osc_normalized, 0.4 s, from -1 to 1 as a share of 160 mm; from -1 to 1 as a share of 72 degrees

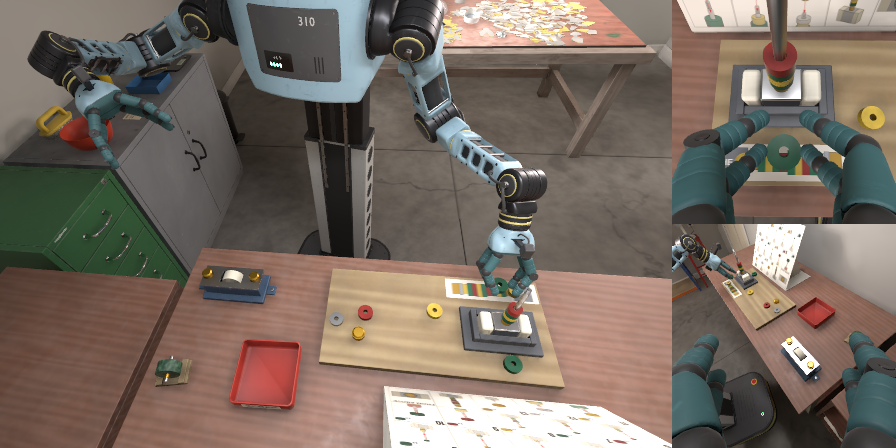R 388 -236 384, 24 80 -55, 92 -37 -12, 112, tips 19 -66 131, 19 66 131, -19 66 131, -19 -66 131. L 323 525 105, 52 12 -84, 22 -97 -1, 25, tips 19 21 131, 19 -21 131, -19 -24 132, -19 24 132. Base. Camera 784 346 775, -59 -26 -76, -34 94 -6

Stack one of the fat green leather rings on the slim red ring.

[-0.001, -0.002, 0.000, 0.000, 0.000, 0.000, -1.00, 0.000, 0.000, 0.000, 0.000, 0.000, 0.000, 0.000, 0.000, 0.000, 0.000, 0.000, 0.000, 0.156, 0.046, 0.542, 0.000, 0.000, 0.000, 0.52, 0.000, 0.000, 0.000, 0.000, 0.000, 0.000, 0.000, 0.006, 0.000, 0.000, -0.015, -0.004, 0.000, 0.000, 0.000]
